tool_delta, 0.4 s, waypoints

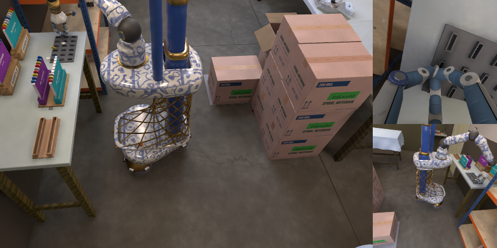R -685 1122 1483, 1 100 0, -7 0 -100, 0, tips 0 -9 146, 4 5 144, -7 5 146. Base. Camera 1915, 4 80 59, 100 -6 0

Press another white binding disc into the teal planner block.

R501502480500500500524t500522486i479484482m525483478 B500500500
